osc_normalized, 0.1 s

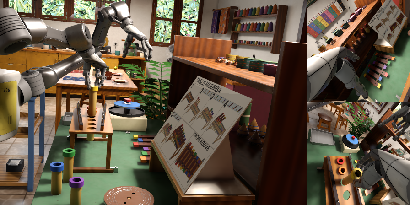R 424 215 294, 1 -1 -100, 24 97 -1, 34, tips 14 25 134, 26 75 135, 7 75 135, -11 46 60. L 519 432 420, 0 0 -100, -100 0 0, 104, tips 9 10 133, 26 -112 135, 7 -113 135, -11 -43 71. Base. Camera 1061 -936 521, -29 93 -21, 94 32 9

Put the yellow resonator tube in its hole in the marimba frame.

[-0.002, -0.004, -0.014, 0.009, -0.004, 0.000, 0.64, 0.000, 0.000, 0.000, 0.000, 0.000, 0.000, 0.000, 0.000, 0.000, 0.000, 0.000, 0.000, 0.000, 0.000, 0.000, 0.000, 0.000, 0.000, -1.00, 0.000, 0.000, 0.000, 0.000, 0.000, 0.000, 0.000, 0.000, 0.000, 0.000, 0.000, 0.000, 0.000, 0.000, 0.000]
